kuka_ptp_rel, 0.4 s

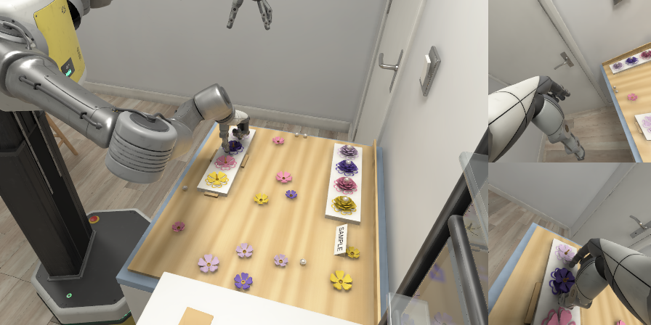R joints 65 53 -88 119 39 -41 48, 575 -63 53, 1 1 -100, 62 78 1, 40, tips 12 12 134, 16 89 135, 7 47 79, -11 44 71. L joints 74 62 -53 123 63 -91 73, 643 190 336, 0 0 -100, -100 0 0, 104, tips 9 10 133, 25 -112 135, 6 -113 135, -11 -113 131. Torso joints 739. Base. Camera 524 -952 702, 8 77 -64, 100 -9 1

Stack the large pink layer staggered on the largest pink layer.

R: PTP_REL {A1 3.20, A2 1.81, A3 0.85, A4 2.87, A5 3.71, A6 -1.56, A7 -0.07}
R: GRIP(40.6)
R: SET_middle({middle_x 0.0, middle_y -0.1, middle_z 1.2})
